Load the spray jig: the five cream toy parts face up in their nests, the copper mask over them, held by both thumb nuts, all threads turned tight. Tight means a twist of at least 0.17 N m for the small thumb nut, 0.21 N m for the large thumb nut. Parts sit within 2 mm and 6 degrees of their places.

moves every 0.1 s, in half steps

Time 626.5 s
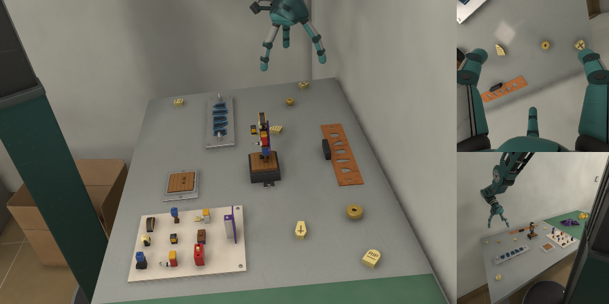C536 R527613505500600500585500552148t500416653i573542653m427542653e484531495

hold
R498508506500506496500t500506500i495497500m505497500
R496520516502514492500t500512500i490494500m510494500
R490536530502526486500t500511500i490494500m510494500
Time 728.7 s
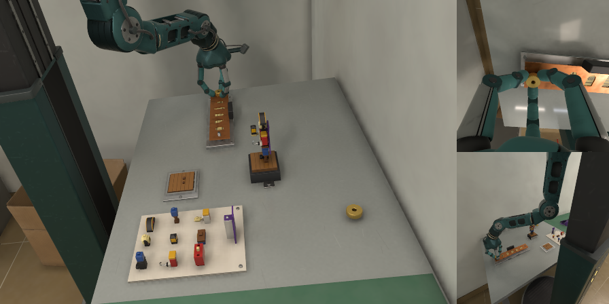C536 R475645530500600501459501409018t500483652i515509652m484509652e433567461

R500498500498488501500t500512494i485491491m515492492
R502500499498474501500t500503499i495497498m505498498
R501500497500450500500t500499500i501500500m499500500
R501500497500430500500t500499500
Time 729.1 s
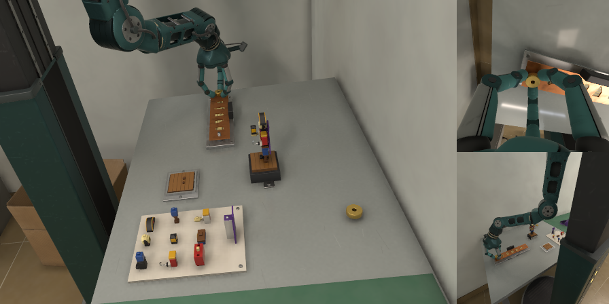C536 R475645530500600500477500403021t500482653i515509653m483510653e434567462

R500500500500414500500t500499500i502501500m499501500
R500500500500400500500t500499500i502501500m498501500
R500500500500390500500t500497499i503502499m497502499
R500500500500386500500t500497499i503502500m498501500
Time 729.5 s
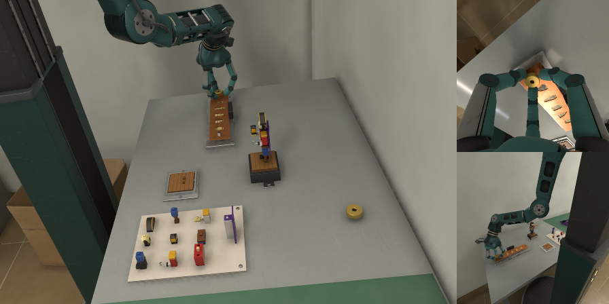C536 R475645530501600500555500416026t500478653i518510652m481511652e441566468

R501500502500386500500i502501500
R501500502500386500500
R501498502498384501500
R500498500498384501500
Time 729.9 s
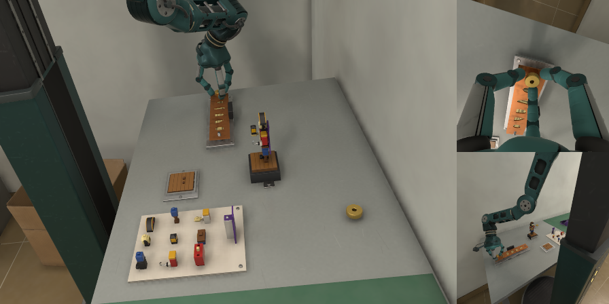C536 R475645530501600501599500485029t500477652i519511652m480512653e451561480

R500500500498386501500
R498500501498386501500i501500500
R498498501500386500500
R498498501500386500500
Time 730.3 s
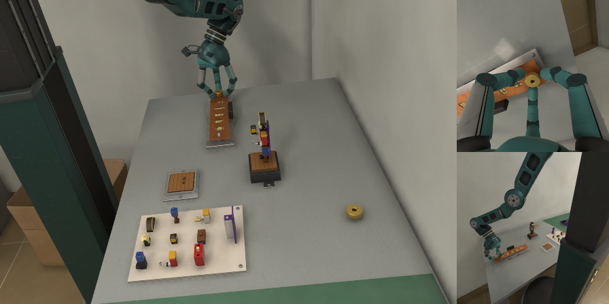C536 R475645530500600501583500556029t500477652i520511652m480512653e456555493

R500500500500386500500
R501500502500386500500
R498500501499386498500
R497500499499386498500
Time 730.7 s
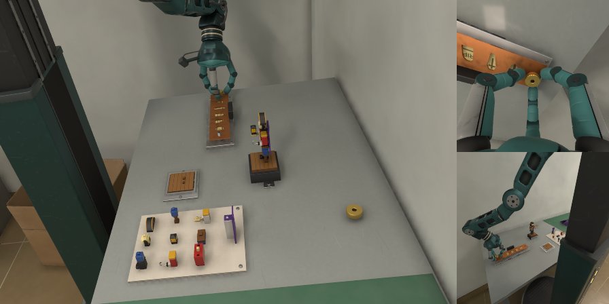C536 R475645530500600500513500599030t500477652i520512652m480512653e451555497

R499500498500388500500
R500500500500386500500
R500500500499386498500
R499500498501386497500
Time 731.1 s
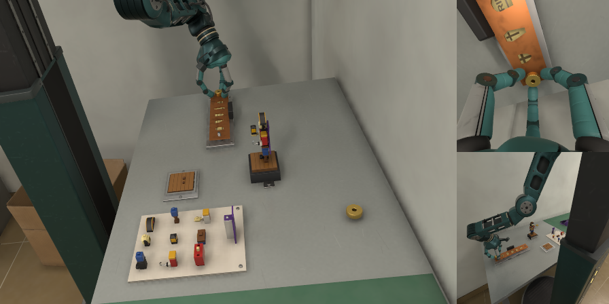C536 R475645530500600500428500569030t500477652i520512652m480512653e442561488

R499500498502386499500
R499500498500386500500
R499500498500386500500
R499500498502386499500
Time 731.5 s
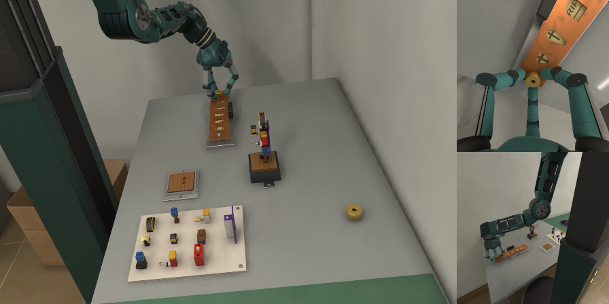C536 R475645530500600499400500502030t500477652i520512652m480512653e436566472

R499500498502392499500
R499500498502408499500
R502500499502432499500
R502500499502464499500
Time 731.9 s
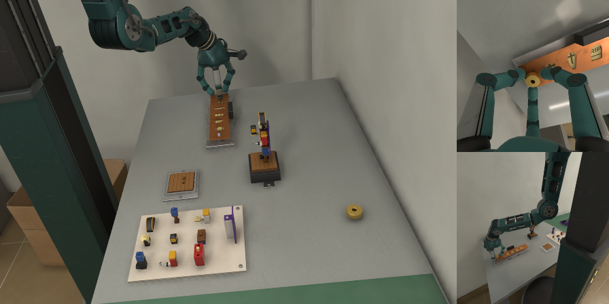C536 R475645530500600500420500439030t500477652i520512652m480512653e433567463

R503500501500488500500
hold
hold
Rt500503500i497498500m504498500
R499500498t500504500i496498500
